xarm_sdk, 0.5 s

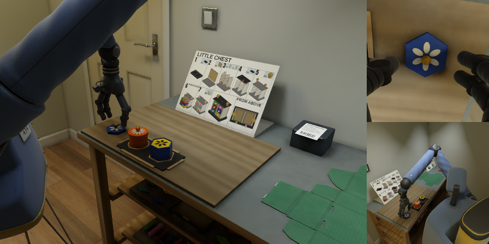R 433 194 68, -1 1 -100, -52 85 1, 80, tips 0 -52 177, 15 50 178, -15 50 178. Base. Camera 300 -876 545, 33 84 -42, 93 -36 2
arm.set_servo_cartesian([433.0, 194.0, 68.5, 179.3, -0.1, -148.7])
arm.set_gripper_position(445)
arm.move_thumb(0.0, -51.8, 176.7)
arm.move_index(15.2, 50.4, 178.1)
arm.move_middle(-15.2, 50.3, 178.1)
base.move(0.0, 0.0, 0.0)

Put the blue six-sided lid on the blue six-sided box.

arm.set_servo_cartesian([433.2, 192.7, 52.9, 179.3, 0.0, -148.8])
arm.set_gripper_position(448)
arm.move_thumb(0.0, -52.1, 176.7)
arm.move_index(15.2, 50.8, 178.2)
arm.move_middle(-15.2, 50.9, 178.2)
base.move(0.0, 0.1, 0.0)
